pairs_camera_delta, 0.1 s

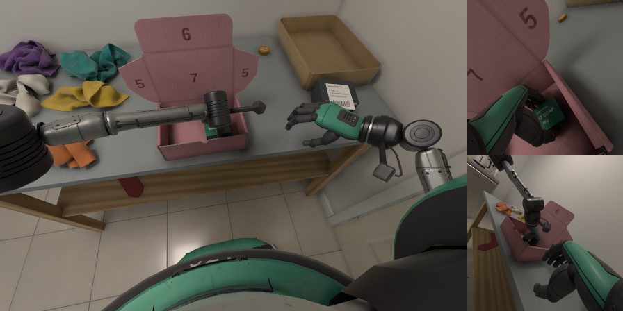R 169 -56 491, -44 20 88, -71 -68 -20, 49, tips 15 15 124, 21 79 125, 4 79 126, -13 79 121, -28 81 110. L -51 -87 616, -6 51 86, 20 85 -49, 50, tips 15 -14 124, 21 -79 126, 4 -79 125, -12 -79 121, -27 -77 109. Base. Camera 1287, 2 -51 -86

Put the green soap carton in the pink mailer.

R: position x=+0 y=+0 z=+0 grip=+1 thumb thumb_x=+0 thumb_y=+0 thumb_z=+0 index index_x=+0 index_y=+0 index_z=+0 middle middle_x=+0 middle_y=+0 middle_z=+0 ring ring_x=+0 ring_y=+0 ring_z=+0 little little_x=+0 little_y=+0 little_z=+0 | L: position x=+0 y=+1 z=+1 rotation rx=-0.2 ry=-0.1 rz=+0.0 grip=+2 thumb thumb_x=+0 thumb_y=+1 thumb_z=+0 index index_x=+0 index_y=-1 index_z=+0 middle middle_x=+0 middle_y=-1 middle_z=+0 ring ring_x=+0 ring_y=-2 ring_z=+0 little little_x=+0 little_y=-1 little_z=+0 | base forward=+0 left=+0 turn_left=+0.0
